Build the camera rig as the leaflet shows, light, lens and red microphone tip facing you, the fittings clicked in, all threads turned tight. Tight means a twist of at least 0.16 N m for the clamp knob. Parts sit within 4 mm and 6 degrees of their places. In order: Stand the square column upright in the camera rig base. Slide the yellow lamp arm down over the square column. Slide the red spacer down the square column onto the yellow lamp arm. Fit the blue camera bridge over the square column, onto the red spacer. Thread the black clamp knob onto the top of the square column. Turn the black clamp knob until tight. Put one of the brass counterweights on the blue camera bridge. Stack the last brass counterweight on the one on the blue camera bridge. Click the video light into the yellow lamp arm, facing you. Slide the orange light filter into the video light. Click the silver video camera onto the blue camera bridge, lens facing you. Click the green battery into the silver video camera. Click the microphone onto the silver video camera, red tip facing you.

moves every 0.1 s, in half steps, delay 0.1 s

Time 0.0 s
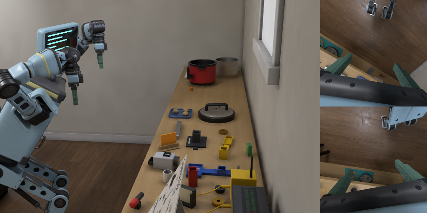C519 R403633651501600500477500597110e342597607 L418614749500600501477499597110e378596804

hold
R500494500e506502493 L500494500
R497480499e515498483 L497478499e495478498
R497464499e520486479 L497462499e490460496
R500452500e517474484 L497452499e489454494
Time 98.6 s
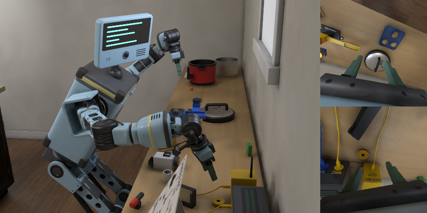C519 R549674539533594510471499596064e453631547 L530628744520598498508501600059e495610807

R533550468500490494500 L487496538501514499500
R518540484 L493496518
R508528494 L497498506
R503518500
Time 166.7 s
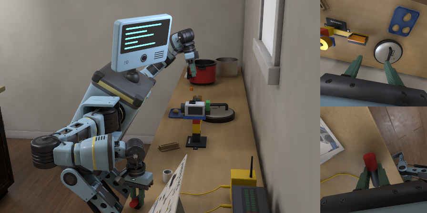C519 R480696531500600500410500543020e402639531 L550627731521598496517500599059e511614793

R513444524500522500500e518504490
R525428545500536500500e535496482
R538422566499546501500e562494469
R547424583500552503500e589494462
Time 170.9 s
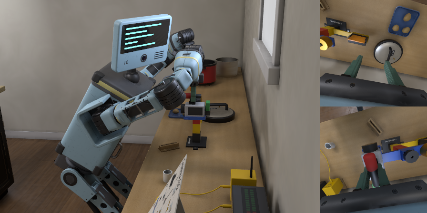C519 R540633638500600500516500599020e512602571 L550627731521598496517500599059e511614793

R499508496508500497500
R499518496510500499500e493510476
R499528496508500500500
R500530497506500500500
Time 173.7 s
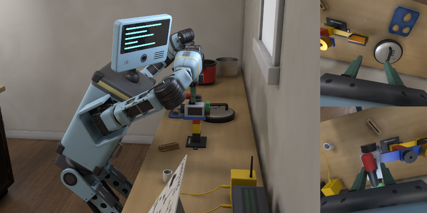C519 R540633639500600501516499599035e512602571 L550627731521598496517500599059e511614793

R500498500
R500486500
R500470500
R500454500
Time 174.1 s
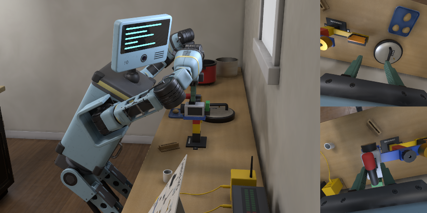C519 R541632639500600501516499599035e512601571 L550627731521598496517500599059e511614793

R499442499
R493434490e482466507
R489436475e476468496
R487458439e473490462
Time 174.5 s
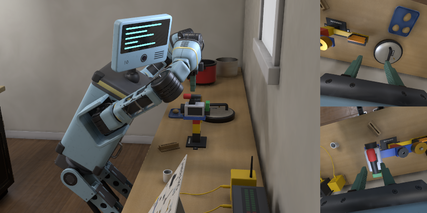C519 R540618638500600501516499599035e509596574 L550627731521598496517500599059e511614793

R483486407e467512428
R467502397e458520412
R448510405500500500500e446518412
R428512428e443516421
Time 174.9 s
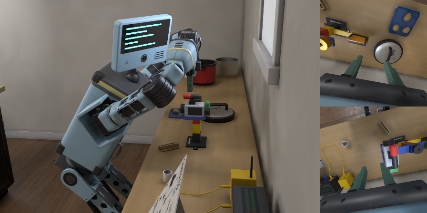C519 R534615618500600501517499599035e502596561 L550627731520598496517500599059e511614793

R417516453e448514436
R424516475e458510455
R438514486e469506469
R456510493
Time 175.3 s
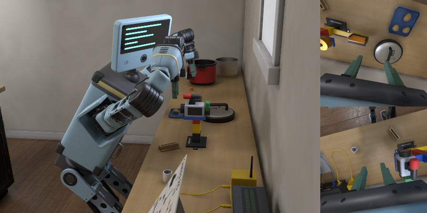C519 R518618609501600501516499599035e491599546 L550627731521598496517500599059e511614793

R473508499
R487504501
hold
R500500500
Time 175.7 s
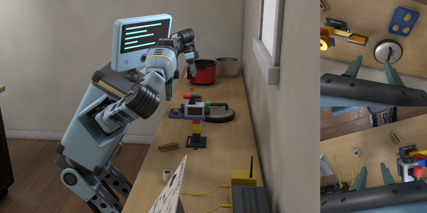C519 R512619608501600501516499599035e487600543 L550627731521598496517500599059e511614793

hold
hold
hold
hold
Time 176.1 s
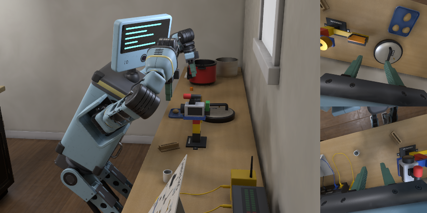C519 R512619608500600501516499599035e487600543 L550627731521598496517500599059e511614793

hold
hold
hold
hold
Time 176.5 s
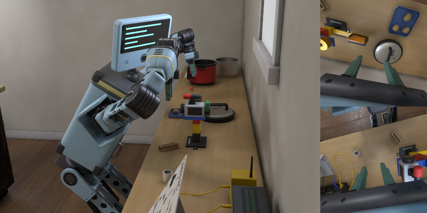C519 R512619608500600501516499599035e487600543 L550627731521598496517500599059e511614793

done
